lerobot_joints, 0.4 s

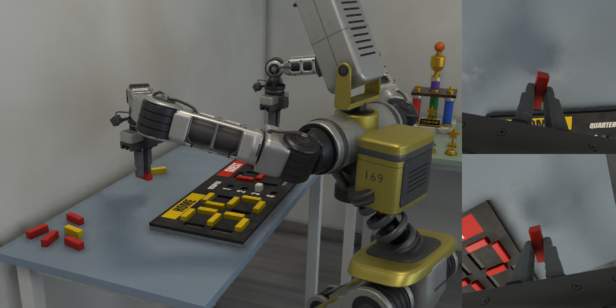R joints 119 41 -119 82 -68 85 26, 510 -259 104, 0 0 -100, 15 -99 0, 15. L joints 114 45 -113 80 -73 87 36, 514 283 93, 0 0 -100, 6 -100 0, 15. Torso joints 234. Base. Camera -615 1091 592, 67 -68 -31, -71 -70 0
{"right_j1.pos": 118.5, "right_j2.pos": 41.1, "right_j3.pos": -118.7, "right_j4.pos": 81.6, "right_j5.pos": -67.7, "right_j6.pos": 84.8, "right_j7.pos": 25.5, "right_grip.pos": 14, "left_j1.pos": 113.6, "left_j2.pos": 44.5, "left_j3.pos": -113.1, "left_j4.pos": 80.3, "left_j5.pos": -72.8, "left_j6.pos": 87.2, "left_j7.pos": 35.5, "left_grip.pos": 14, "t1.pos": 234.0, "forward.pos": 0.0, "left.pos": 0.0, "turn_left.pos": 0.0}

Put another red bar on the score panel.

{"right_j1.pos": 118.6, "right_j2.pos": 41.1, "right_j3.pos": -118.7, "right_j4.pos": 81.5, "right_j5.pos": -67.7, "right_j6.pos": 84.9, "right_j7.pos": 25.5, "right_grip.pos": 0, "left_j1.pos": 115.2, "left_j2.pos": 37.0, "left_j3.pos": -112.6, "left_j4.pos": 88.9, "left_j5.pos": -69.8, "left_j6.pos": 83.9, "left_j7.pos": 54.5, "left_grip.pos": 0, "t1.pos": 232.9, "forward.pos": 0.0, "left.pos": 0.1, "turn_left.pos": 0.0}
